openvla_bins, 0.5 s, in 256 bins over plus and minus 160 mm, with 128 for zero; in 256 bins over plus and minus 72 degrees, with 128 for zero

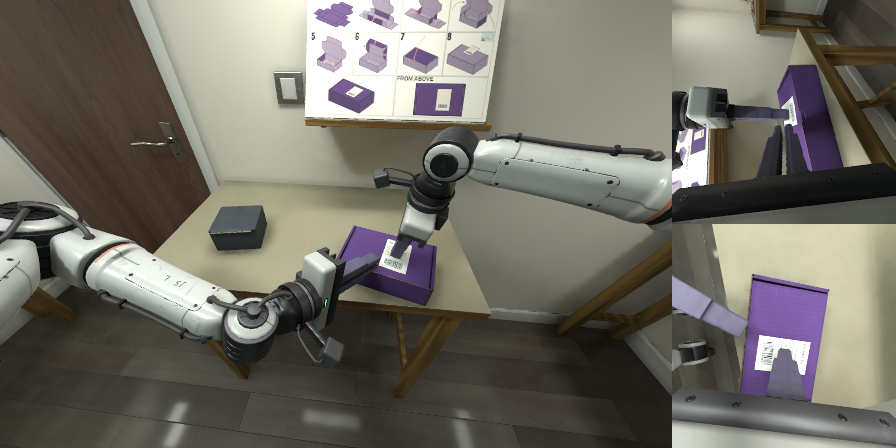R 141 64 516, -8 63 78, 38 -70 60, 0. L 71 79 460, 69 -21 69, -16 89 42, 7. Base. Camera 458, 0 -76 -65

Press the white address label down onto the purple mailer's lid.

120 139 109 128 128 128 0 128 128 128 128 128 128 17 128 128 128
